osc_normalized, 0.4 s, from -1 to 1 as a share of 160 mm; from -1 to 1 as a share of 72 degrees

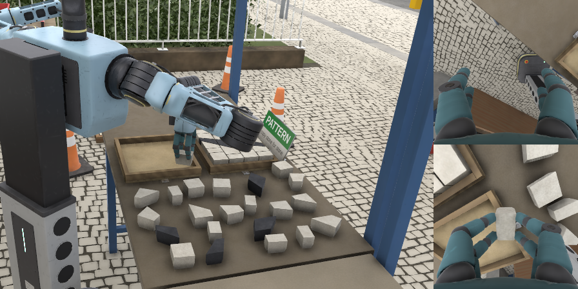R 319 -177 939, 0 -1 -100, -88 -47 1, 27, tips 19 -21 130, 19 22 130, -19 22 130, -19 -22 130. L 352 404 1090, 0 0 -100, 0 -100 0, 112, tips 19 66 131, 19 -66 131, -19 -66 131, -19 66 131. Base. Camera -761 -1058 1646, 74 52 -44, 60 -80 7

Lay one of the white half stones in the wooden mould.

[-0.262, 0.637, -0.004, 0.000, -0.001, 0.240, 0.78, 0.000, 0.000, 0.000, 0.000, 0.000, 0.000, 0.000, 0.000, 0.000, 0.000, 0.000, 0.000, 0.000, 0.002, -0.001, 0.000, 0.000, 0.000, -1.00, 0.000, 0.000, 0.000, 0.000, 0.000, 0.000, 0.000, 0.000, 0.000, 0.000, 0.000, 0.000, 0.000, 0.000, 0.000]
